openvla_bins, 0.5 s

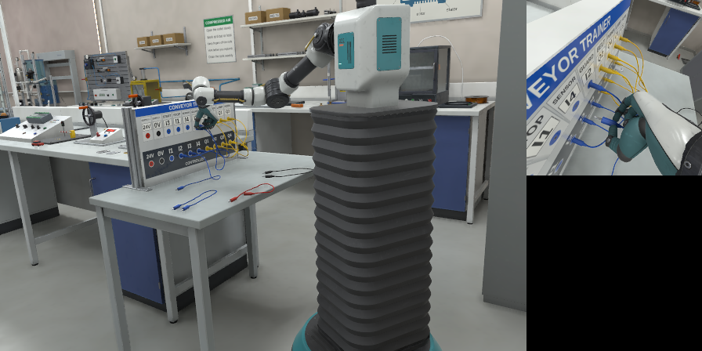R -279 -198 1960, -37 89 28, 58 -1 82, 1, tips 18 35 106, 19 57 107, 7 45 63, -10 43 56, -22 42 51. Base. Camera 1256, -6 -97 -25

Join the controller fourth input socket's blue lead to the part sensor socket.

109 123 144 129 130 131 0 128 128 128 128 128 128 128 128 128 128 128 128 128 128 128 128 128 128
